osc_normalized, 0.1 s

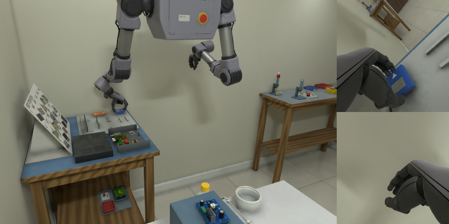R 440 -316 292, 34 -14 -93, 94 10 33, 14, tips 15 32 124, 22 62 125, 5 62 126, -11 41 66, -27 38 59. L 506 203 25, 21 -1 -98, 1 100 -1, 50, tips 15 -13 124, 23 -77 125, 5 -78 125, -11 -40 60, -27 -38 55. Base. Camera -1020 515 566, 86 -38 -34, -40 -92 1

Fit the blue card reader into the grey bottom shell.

[0.000, 0.000, 0.000, 0.000, 0.000, 0.000, 0.69, 0.000, 0.000, 0.000, 0.000, 0.000, 0.000, 0.000, 0.000, 0.000, 0.000, 0.000, 0.000, 0.000, 0.000, 0.000, -0.004, 0.002, 0.068, 0.000, 0.000, 0.000, 0.26, 0.000, 0.000, 0.000, 0.000, 0.000, 0.000, 0.000, 0.000, 0.000, 0.000, 0.000, 0.000, 0.000, -0.006, -0.006, 0.000, 0.000, 0.000]
